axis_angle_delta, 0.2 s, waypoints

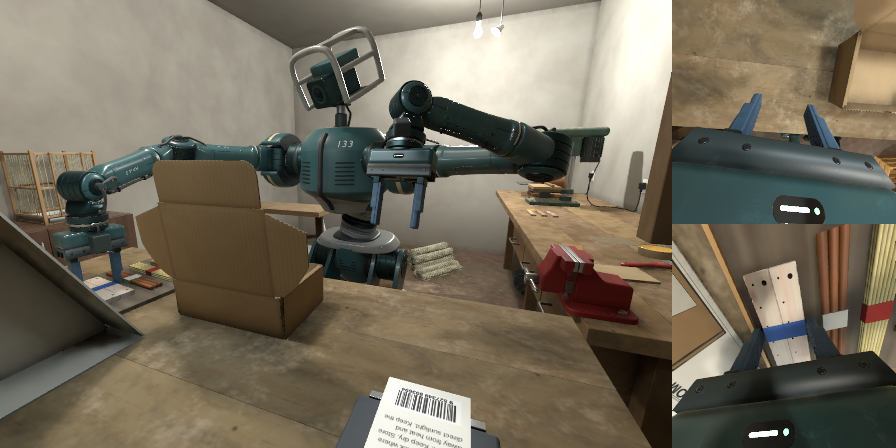R 609 -283 28, 1 -1 -100, -100 1 -1, 59. L 396 298 183, 31 0 -95, -1 -100 -1, 59. Base. Camera 906 463 298, -85 -47 -23, -48 88 -1

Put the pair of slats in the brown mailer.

right position: -0.3 0.0 -0.6; rotation: -0.01 0.98 0.22 1.3; gripper: 4.8
left position: 0.0 0.0 0.0; rotation: 0.79 0.43 0.44 0.4
base: 0.0 0.0 0.0
